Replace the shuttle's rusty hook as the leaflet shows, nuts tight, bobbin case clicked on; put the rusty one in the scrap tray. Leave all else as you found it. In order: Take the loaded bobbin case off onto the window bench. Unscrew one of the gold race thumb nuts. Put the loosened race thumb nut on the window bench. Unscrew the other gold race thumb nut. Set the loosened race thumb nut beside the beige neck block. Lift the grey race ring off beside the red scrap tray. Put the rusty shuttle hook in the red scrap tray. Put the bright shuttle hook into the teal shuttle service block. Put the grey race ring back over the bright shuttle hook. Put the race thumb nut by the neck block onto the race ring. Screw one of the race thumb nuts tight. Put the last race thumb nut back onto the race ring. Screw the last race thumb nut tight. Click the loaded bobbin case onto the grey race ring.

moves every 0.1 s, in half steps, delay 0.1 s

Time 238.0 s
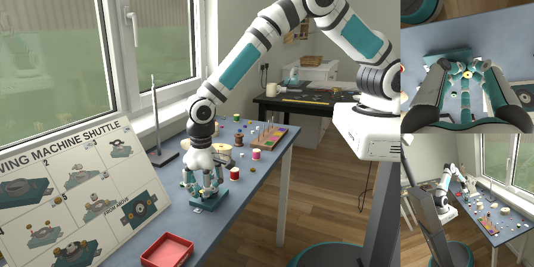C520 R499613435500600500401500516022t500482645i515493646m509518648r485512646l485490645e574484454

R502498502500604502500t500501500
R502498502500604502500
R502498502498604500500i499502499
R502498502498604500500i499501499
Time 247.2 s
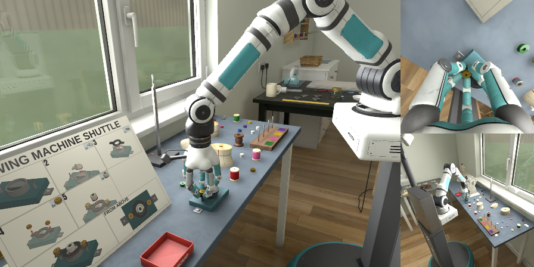C520 R499613435500600501567500575019t500482647i514496647m511511648r488515646l482495647e574484454

R504500498500498498500t500506500m492495499r503496500l501500500
R506500500500496498500t500500499m491494500r501500499
R506502500498476500500t500503498i495502498m490493497r502497498l505501498
R504502500498436500500t500506496i490504495m489492491r505493495l510503495
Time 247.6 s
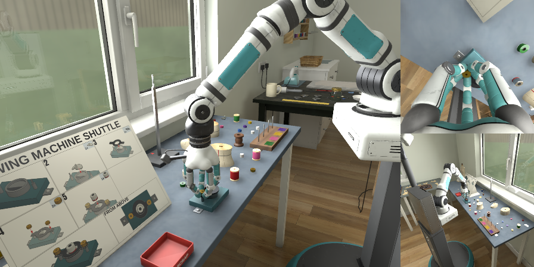C520 R499613435500600501566499575014t500485648i514495647m511508650r490513647l483495647e574484454

R504502500500406500500t500510495i486505493m488489488r507490494l514505493
R506500500500394500500t500511495i487505493m488487488r507490494
R506500500500392500500t500510495i489503494m490486489l513507493
R508500501500392500500i489501494m492484489r509492494l511509493
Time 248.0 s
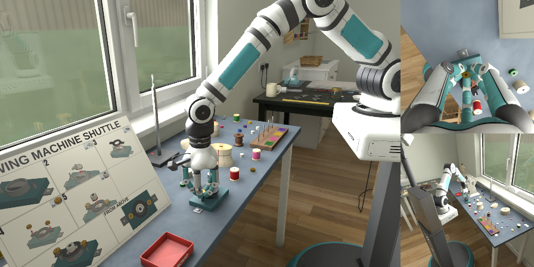C520 R498613435499600501511500599012t500485647i511498646m507510649r490511646l485493647e574484454

R506498502500394498500i487497494m493483489l509512494
R504498502500394498500i486494494m495481489r512495495l507515494
R504498502500392500500i486491494m497480489r513497495l507514494
R504498502500392500500i485490493r513499495l506515494
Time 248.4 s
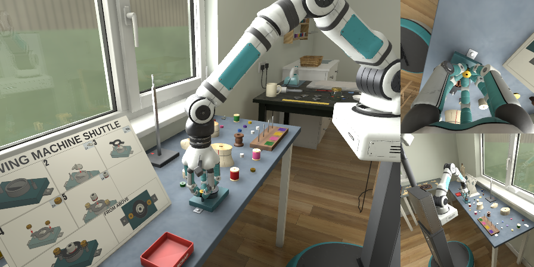C520 R499613435500600500430500571012t500485647i513504646m503512648r489509646l488492646e574484454

R504498500500392500500
R506498500500394500500i483492492m499480490r509499496l507507495
R508500503500394500500i486493493m498483491r504496497l508499496
R508498505502392500500t499513493m499485492r503491495l509496497
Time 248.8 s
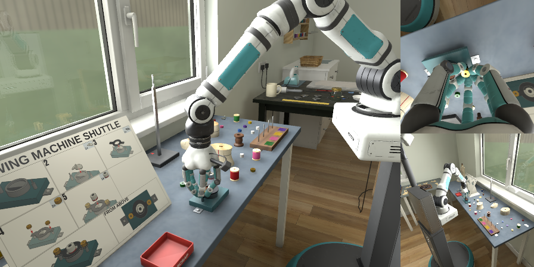C520 R498613434499600500400499510011t500483648i512501646m505509648r495512645l485504645e574484454

R507498508502392500500i488496494m496489493r501492496l510493497
R507498508500394500500
R503498510500394500500i489497495m490492493r507492495l514494495
R497498512502392502500t500510495i492506495m490493494r507490494l518498492
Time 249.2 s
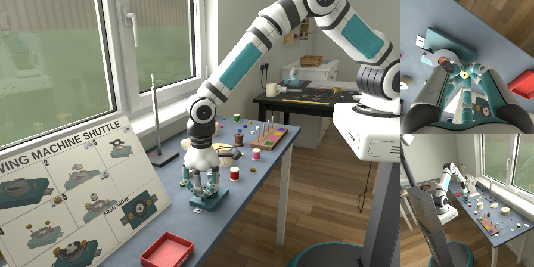C520 R500613433500600499423499436010t500485647i508494645m508503645r491513646l480501648e574483454

R491498513502392502500
R485496513500392504500
R479496510500392506500
R490498505500392504500m492490492r501488494l515507492
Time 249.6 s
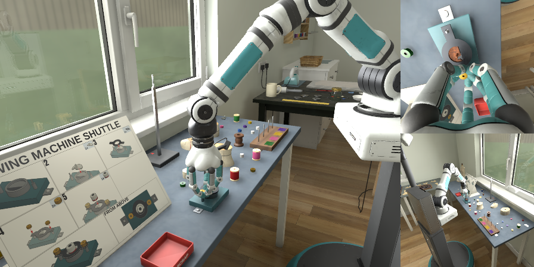C520 R501613434502600499492499400006t500488646i507498644m505506646r497513645l480494649e574484454

R488498503500392504500r503488494l516508490
R490498501500392504500m494487492l515511491
R492498499500394502500i491499495m494486491r506489493l513511492
R494496498498404502500t500508495i491500495r508489493l510512493
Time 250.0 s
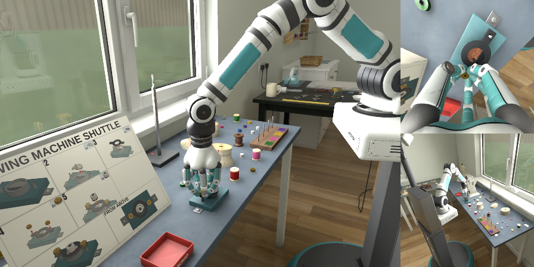C520 R500613435501600500566499425010t500487646i509500645m505509647r493514646l484491648e574484454

R496496496498432502500m494486491r509489492l508514494
R498494496500460502500i490497495m495483490l505516495
R498494496500478502500m497482490r511491492
R498492496498488502500i489495495m498480490
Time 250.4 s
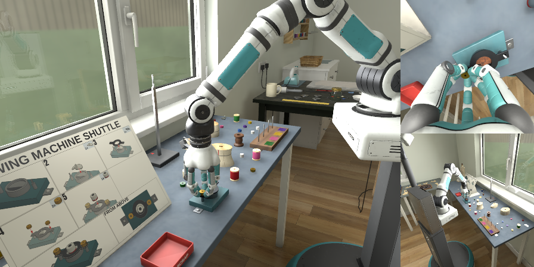C520 R499613435501600501595499469012t500486646i510503645m503512648r492513646l486489647e574484454

hold
Ri488494494r511493493l508508495
Rm497480489r506490494
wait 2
Rt500506497i494499497m497490495r504495497l505504497
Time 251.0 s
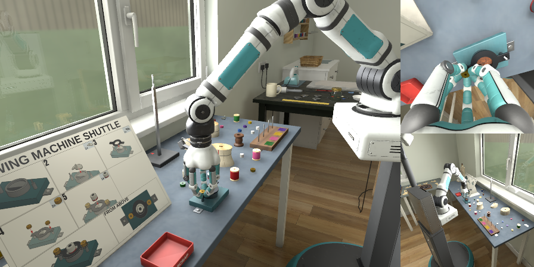C520 R500613435501600500596499472012t500485647i510502645m504511648r492512646l482496648e574484454

Rt500501500i499500500m500499500r501500500l501500500
R498494496500500502500t500499500i501500500m501501500r500501500l499500500
R498494498500510502500
R500496498500546502500t500499499i500499499m500500499r500501499
R500498500500582500500i500499499m500500499l498499500
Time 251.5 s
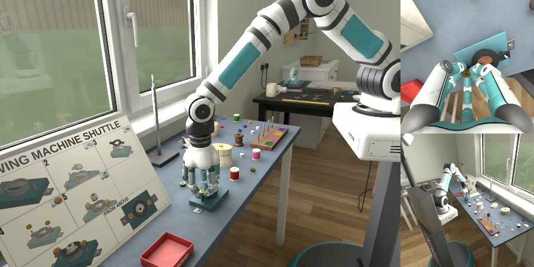C520 R499613435501600500593499464016t500483647i513503646m506514649r491514646l482496648e574484454

R500498500500600500500t500496500i502498499m502502499r498504499l495498500
R502498502500604500500t500496500i506494499m505504498r497503500l497498499
R502496500500604500500t500497500i506493500m506505498r497503501l500499499
R502498502500602500500i505493501m505503499r498501501
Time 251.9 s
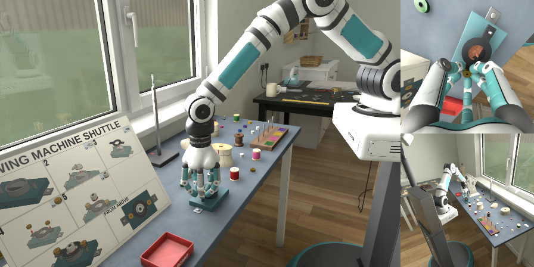C520 R499613435501600500544500410023t500480647i517498645m509516647r489516646l479494647e574484454

R502498502500602500500i502497502m502501500r499500501
R502498502500604500500i500499501m500499500
R502498502500604500500
R502498502500604500500m500499500
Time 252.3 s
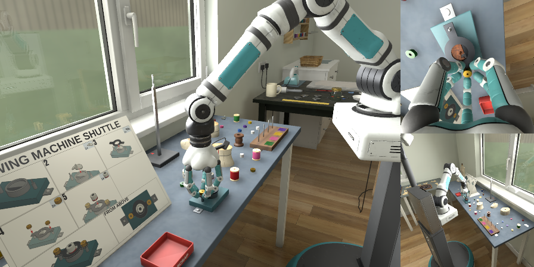C520 R499613435500600500467500406026t500479647i520494647m512517647r488517647l480494647e574483454

R502498500500604500500
R502498500500604500500
R502498502500604500500
R502498502500602500500
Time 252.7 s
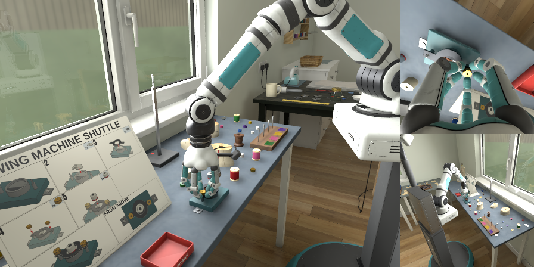C520 R499613435500600500410500457026t500479647i520494647m512517647r488517647l480494647e574483454

R502498502500602500500
R502498502500604502500
R502498502500604502500
R502498500498604500500
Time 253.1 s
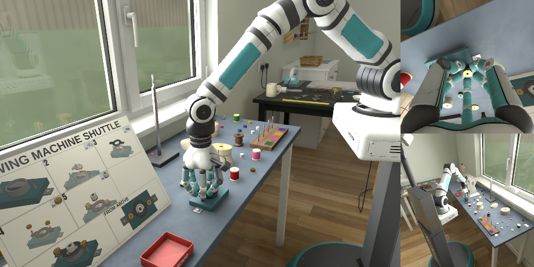C520 R499613435499600501406499534026t500479647i520494647m512517647r488517647l480494647e574483454

R502498500498604500500
R502498502500604500500
R502498502500604500500
R502498502500602500500
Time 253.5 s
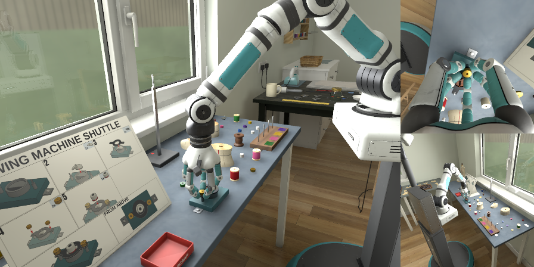C520 R499613435500600501459499591026t500479647i520494647m512517647r488517647l480494647e574483454

R502498502500602500500
R502498502500604500500
R502500502500604500500
R502500500500596500500
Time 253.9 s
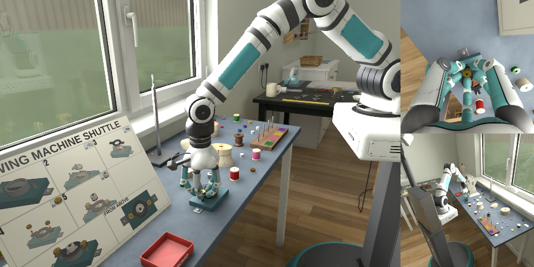C520 R499613435500600501535499594026t500479647i520494647m512517647r488517647l480494647e574484454

R504498500500560500500
hold
R502498502
R502498502500500502500
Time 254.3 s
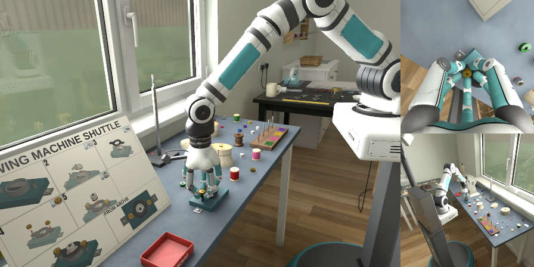C520 R499613435501600501566499575025t500479647i520494647m512517647r488517647l480494647e574484454

hold
hold
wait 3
R500498500
hold
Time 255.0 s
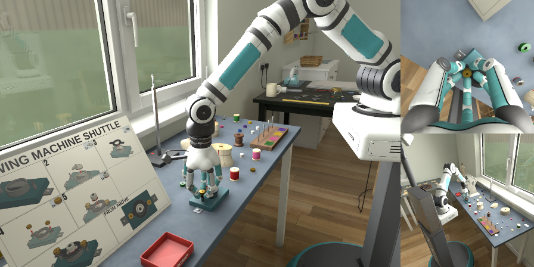C520 R499613435500600501566499575025t500479647i520494647m512517647r488517647l480494647e574484454

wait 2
Rt500504500i497501500m498497500r502497500l504500500
Rt500505500i495501500m497496500r503496500l505501500
Rt500505500m497496500r503495500l505501500
R502498502500498500500t500505500i495502500m497496500r503495500l505502500
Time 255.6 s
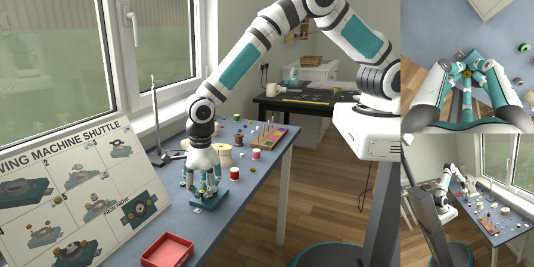C520 R499613435500600501566499575020t500482647i518494647m511515647r489515647l482494647e574484454

Rt500505500i495502500m497496500r503495500l505502500
R502500500500490500500t500501500i495502500m497495500r501499500l501500500
R502500502500454500500t500503498i496501498m497496498r504495497l505502497
R502500502500416500500t500506496i491502494m495492494r507491493l510503494
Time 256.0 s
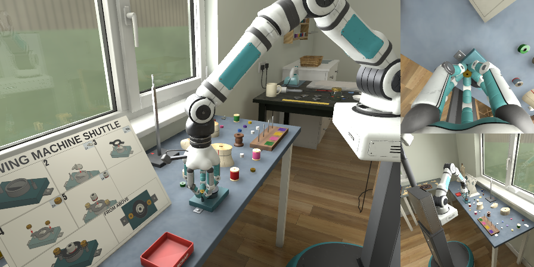C520 R499613435500600501564499577014t500485648i515495648m508512648r490512648l485495648e574484454

R502500500498398500500t500510494i487503491m494489491r512489490l514505491
R502500500498394500500m495489492r515492491l512505493
R502498502500396500500i487500493m497487493r517495492l509507494
R500496502500396502500i486497493m500485494r520499493l506510495
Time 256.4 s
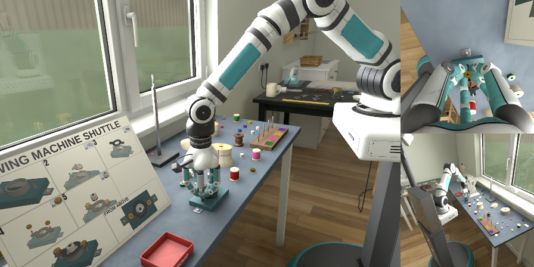C520 R499613434500600500498500600013t500487646i515499646m504514646r485506646l489493646e574484454

R500496502500394502500i485494493m502483494r512496494l505513495
R500496502500394500500i485491494m504483494r510494494l505514495
R500496500500394500500
R500496500500396500500
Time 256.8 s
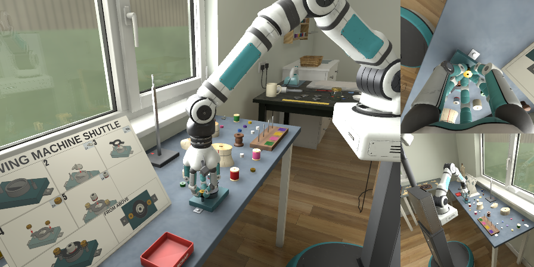C520 R499613435500600501428500569011t500486646i515500646m504514646r488505645l488494646e574484454

R502498500500396500500i485494492m504486494r511497495l510506493
R502498500500394500500i485496492m499488494l512504493
R502498500500394500500t500510495i487501493m498486493
R498496500498394502500t500507496i490504494m493487492r513498495
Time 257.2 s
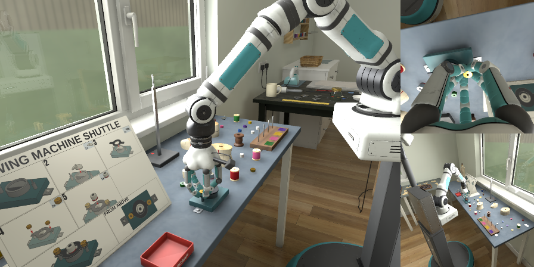C520 R499613435500600500400500497012t500488646i511492645m511511647r487504645l488495646e574484454

R498496500498394500500i493506496
R498496498500396500500m492486491r515501496l510506494
R498496496500396502500i492507494m490489492r515499495l509506494
R500496496500394502500i490505494m491489493r515501496
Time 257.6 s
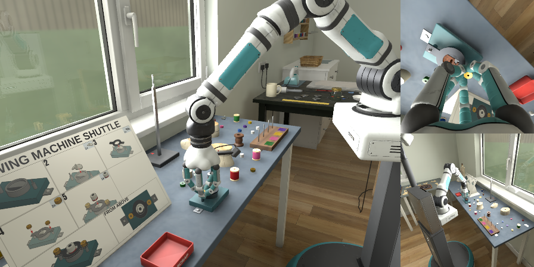C520 R499613435501600500440500420011t500489645i511494645m511511647r487502644l491492645e574484454

R500496498500394502500m493487493r516504497l507509495
R498496496500396502500i489500494m495485492r516507498l505510496
R498494494498396500500i488497494m493487492l507508495
R502496494500394500500i487496494r517508498
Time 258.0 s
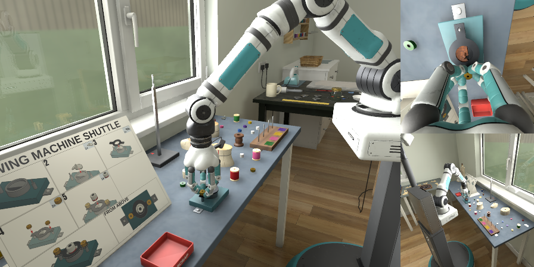C520 R499613435500600500505500400011t500489645i512498645m510512647r486499643l491491645e574484454

R504496496500394502500i487499493l505509496
R504496496500394500500
R508496495500396500500i491506494m495483491r515508500l507508495
R508496499498422500500i492510494r515504497l505507496
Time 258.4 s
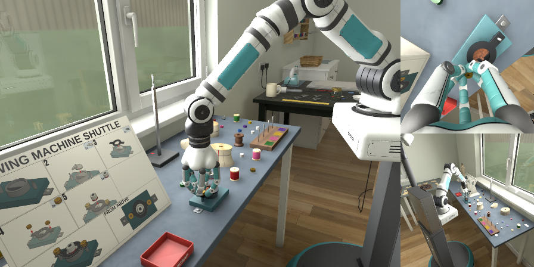C520 R498613435500600500575500434011t500489645i509491645m509514648r488502644l492492645e574484454

R508496499500452500500
R508496499500474500500i490506494m495482490r514506498l507507495
R510494501500486500500m496481490r514507499
R508494501500492500500
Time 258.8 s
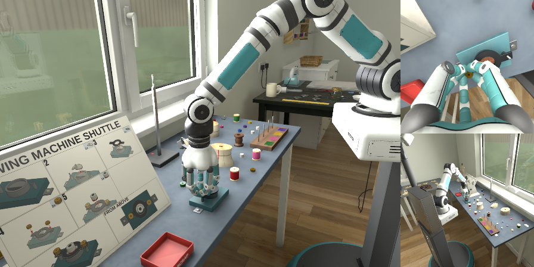C520 R498613434500600500595500470012t500488645i513494646m508516648r488502644l491493645e574484454

Rm496483491r513499496l507506496
Rr512497494l507506495
Ri488506492m496483491l508505495
R506498504500502498500i489508493m493486491r509493494l509502495
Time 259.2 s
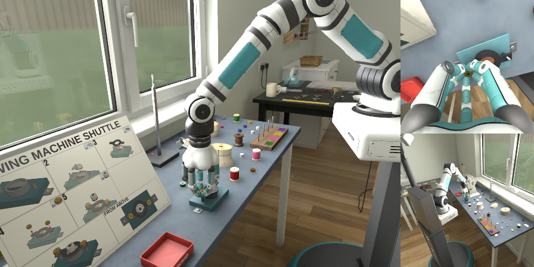C520 R498612434500600500596500474012t500487646i513492646m511512647r491510647l489496645e574483454

R506496504i489510492m491487491r507492494l509500495
R506492506m490488491r506491494l510500495
R505480510500502502500
R503470516500502506500i489511492m490488491r506491494l510500495
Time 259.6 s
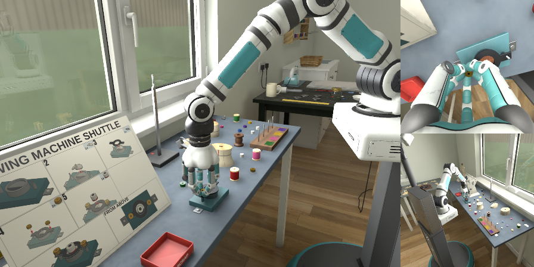C520 R499612434500600500596500473012t500487646i512492646m512512647r491510646l489495645e575482454

R498464532499502514500t500506497i491510493m492488492r505492495l507500496
R493466547498504524500t500504498i492509495m493490493r503494497l505499497
R490470559496504532500
R491472567496504534500i491508494l506500497
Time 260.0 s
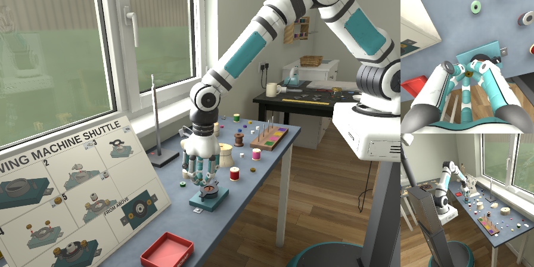C520 R497605441489599499595510472013t500487646i513493646m510513647r490508646l489494645e580476458

R489476571496504534500t501505498m495488494r505494497l506504497
R487480575498504530500
R484486583499504520500t501505498i492507495r504493496
R480492592503506512500
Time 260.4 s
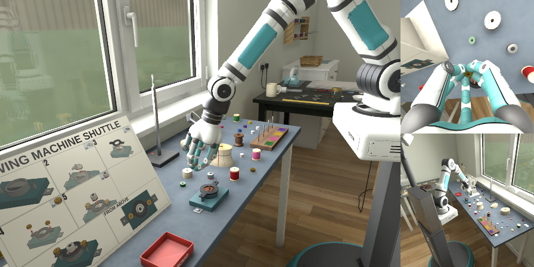C520 R494600456465594497589532469013t500487646i513494646m510514647r489509647l489495646e587469466

R479496596504506504500
R479500596504506496500t501505497i491507494m495488493r505492495l507503496
R480508590503506484500
R482514580500506474500
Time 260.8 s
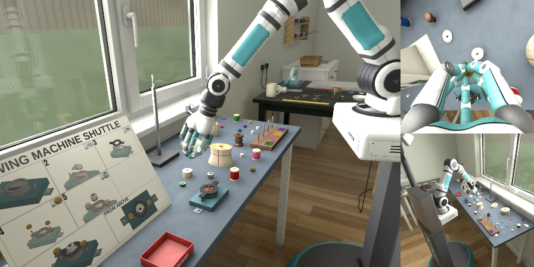C520 R489600476462593500587536466013t500487646i513494646m510514647r489508647l489495646e585470473

R481518574500504468500t501504498m495489494r505493495l506503496
R481520570498504466500t501504498
R484524561498504468500t501504498
R488530553498502472500t501504498
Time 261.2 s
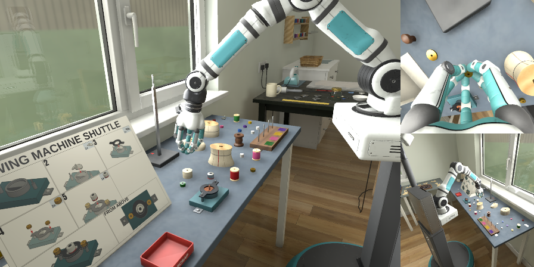C520 R485604493484599501591515462013t500487646i513494646m509514647r489508646l489495646e575481481

R493540537499502480500
R497550520501502490500
R501552508
R500548502500500500500
